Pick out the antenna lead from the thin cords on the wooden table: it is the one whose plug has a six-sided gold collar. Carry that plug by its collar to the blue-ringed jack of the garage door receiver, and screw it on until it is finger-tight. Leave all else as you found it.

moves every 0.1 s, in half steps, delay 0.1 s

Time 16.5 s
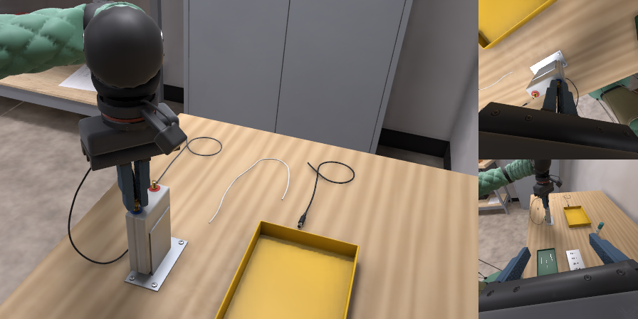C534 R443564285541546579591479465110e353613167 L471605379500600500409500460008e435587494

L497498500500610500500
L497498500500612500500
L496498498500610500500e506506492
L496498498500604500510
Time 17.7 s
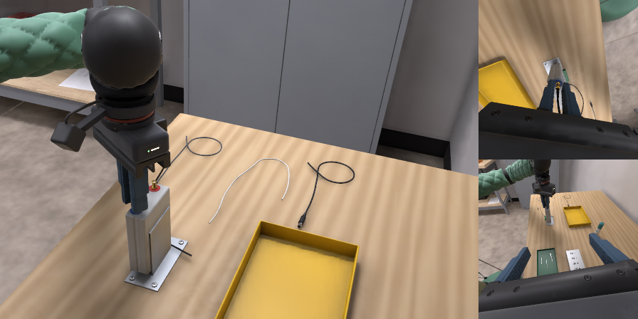C534 R443564284541546579591479465110e353613167 L471605379500600500437500577015e436588494

L499498501500450500500
L499496501500410500500
L499496501500392500500e503496497
L497496500500388500500
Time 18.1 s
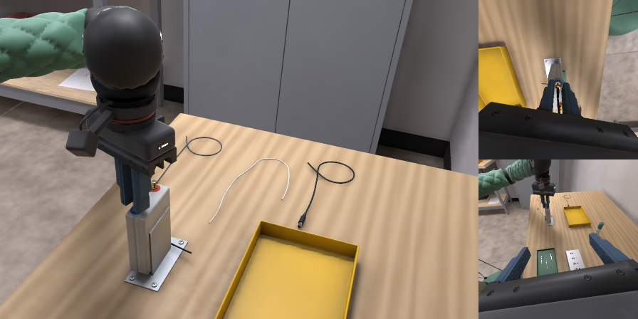C534 R443564284541546579591479465110e354613167 L471605379500600501415500552015e436588494

L497496500500388500500
L497498500500388500500e503496497
L499498499500390500500
L497496500500388500500
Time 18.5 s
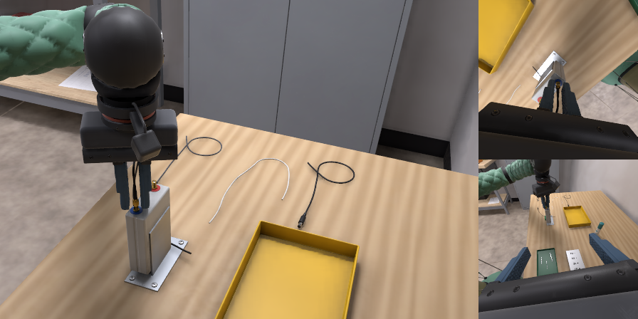C534 R443564284541546579591479465110e354613167 L471605379500600500404500473015e435587494

L497496500499388499500e501496499
L499498501499390499500
L499498501500390500500
L497498500500390500500e504494496
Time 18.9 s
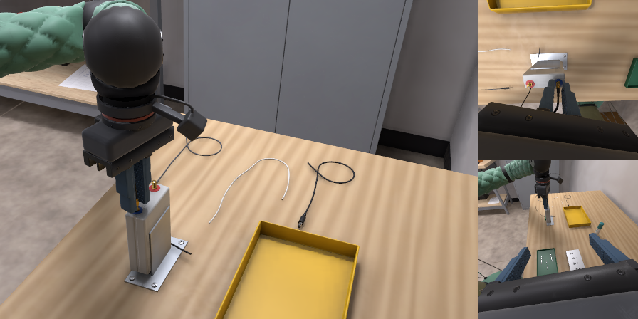C534 R443564284541546579591479465110e353613167 L471605379500600500453500412015e435585495

L499496499500388500500
L499496499500388500500
L497496500500388500485
L497498500500420500500
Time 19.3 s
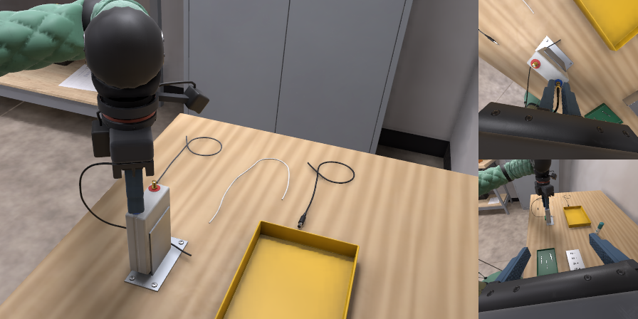C534 R443564284541546579591479465110e354613167 L471605379500600500522500402015e435584495

L499498501500464500500
hold
hold
hold
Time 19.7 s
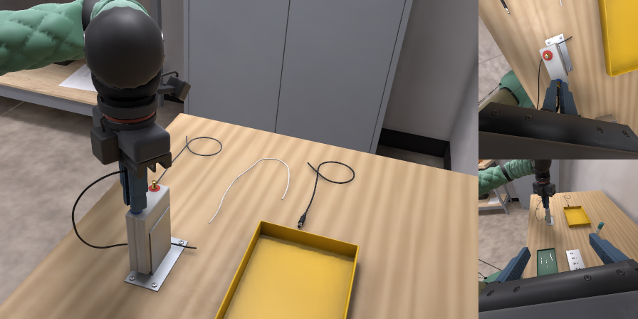C534 R443564284541546579591479465110e354613167 L471605379500600500563500423008e435584495

hold
L499498501500544500500e504500496
L499498501500590500500
L499498501500612500500
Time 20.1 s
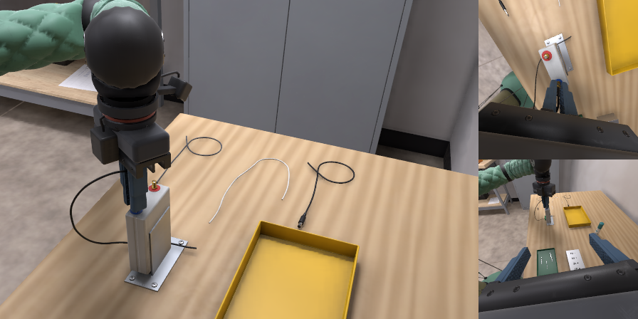C534 R443564284541546579591479465110e354613167 L471605379499600500555500416008e435583495

L499498501500614500500
L500498500500612500500e506510495
L500498500500610500500
L499498499500612500500
